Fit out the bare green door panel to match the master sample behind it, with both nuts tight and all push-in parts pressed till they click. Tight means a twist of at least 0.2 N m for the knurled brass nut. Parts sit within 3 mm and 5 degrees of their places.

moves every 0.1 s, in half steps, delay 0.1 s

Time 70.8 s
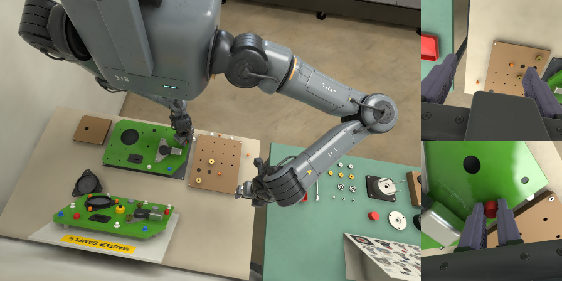C566 R486772364500600499563500577018e416685399 L552706285500600500401500517094e611621322

R500508500500500500515e471512463
R502504500500500500513e481506475
R502500500e491502486
hold
hold
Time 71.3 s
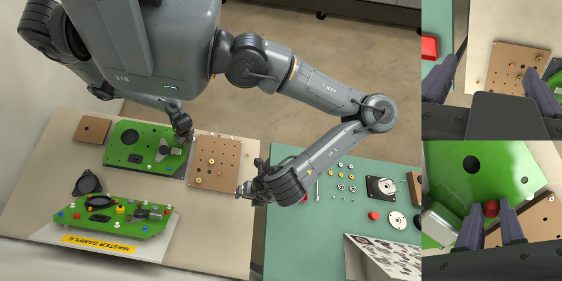C566 R486772365500600499564500577031e409688390 L552706285500600500401500517094e611621322

hold
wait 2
R500490500500498500500
R502468500502492502500
R507456506503484507500
R519466516504474509500
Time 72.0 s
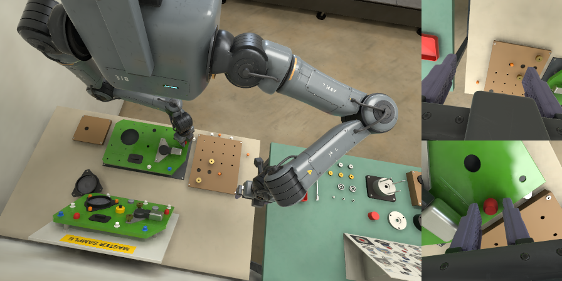C566 R487768365500600500561501579031e408688387 L552706285500600500401500517094e611621322

R527484526506468511500
R530498531505466513500
R532506531507464514500
R531514529507464514500
R526522524506468511500
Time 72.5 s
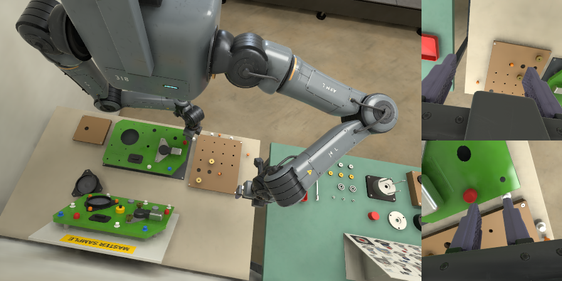C566 R493764371488599502535502594031e418690376 L552706285500600500401500517094e611621322

R514532513505476507500
R505532505503486505500
R500518502
R502504500
hold
